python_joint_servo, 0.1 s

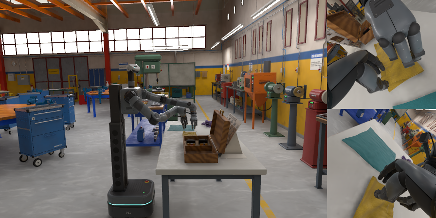R joints 43 20 -49 90 56 -63 -27, 564 83 864, 12 0 -99, 13 99 2, 30, tips 16 23 124, 26 70 124, 6 70 125, -13 41 66. L joints 60 37 -58 63 103 -63 -61, 657 103 857, 0 -2 -100, -9 100 -2, 30, tips 17 -23 124, 26 -70 125, 6 -70 125, -13 -41 67. Torso joints 672. Base. Camera 505 -2377 1429, -6 99 -15, 100 6 -3
right.servo_j([0.749, 0.350, -0.854, 1.568, 0.976, -1.099, -0.478])
right.gripper.move(0.030)
right.move_thumb(0.016, 0.023, 0.124)
right.move_index(0.026, 0.070, 0.124)
right.move_middle(0.006, 0.070, 0.125)
right.move_ring(-0.013, 0.041, 0.066)
left.servo_j([1.049, 0.647, -1.008, 1.093, 1.792, -1.093, -1.069])
left.gripper.move(0.030)
left.move_thumb(0.017, -0.023, 0.124)
left.move_index(0.026, -0.070, 0.125)
left.move_middle(0.006, -0.070, 0.125)
left.move_ring(-0.013, -0.041, 0.067)
torso.move(0.672)
base.move(0.000, 0.000, 0.000)

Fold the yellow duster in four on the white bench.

right.servo_j([0.771, 0.305, -0.875, 1.487, 0.992, -1.064, -0.529])
right.move_thumb(0.016, 0.024, 0.124)
right.move_index(0.026, 0.069, 0.124)
left.servo_j([1.050, 0.631, -1.034, 1.060, 1.808, -1.071, -1.096])
left.move_thumb(0.017, -0.024, 0.124)
left.move_ring(-0.013, -0.041, 0.066)
